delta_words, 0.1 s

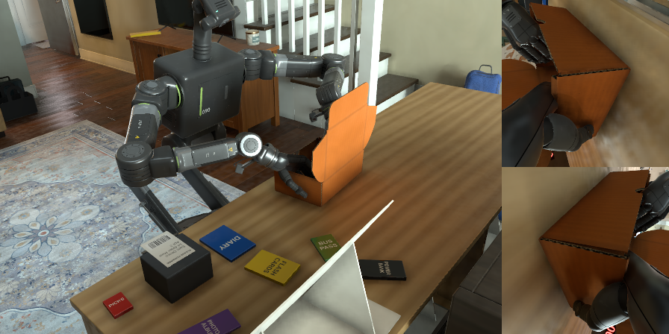R 119 698 1114, 53 66 -54, 64 11 76, 7, tips 15 31 123, 21 53 123, 5 52 124, -13 52 122, -28 54 109. L 268 695 1305, 58 72 -38, 63 -10 77, 8, tips 15 -45 123, 21 -68 124, 4 -67 124, -12 -69 122, -28 -72 109. Base. Camera 728, -3 48 88, 100 6 0

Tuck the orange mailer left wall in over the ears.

R down 8 tipnear 1 tipright 1 close 7t501506499i500500500m499499500r500500500l500500500 L right 2 down 16 near 3 tipnear 2 cw 1 tipright 3 close 7t502489496i500500500m500500500r500500500l500499500 B500500500
